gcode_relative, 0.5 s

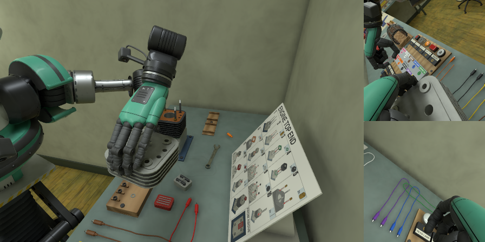R 505 -131 275, -1 -1 -100, 98 17 -1, 10, tips 18 29 106, 18 65 108, 7 43 74, -10 40 66, -22 39 59. L 433 142 317, 1 1 -100, 2 100 1, 96, tips 16 12 122, 21 -117 116, 5 -116 120, -12 -116 117, -28 -110 99. Base. Camera 673 -131 582, -40 77 -49, 89 46 -1

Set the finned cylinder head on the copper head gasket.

T1 G91 G1 X0.0 Y0.0 Z0.0 A0.0 B0.0 C0.0 S9.2
M100 (base) -40.4 107.6 3.7
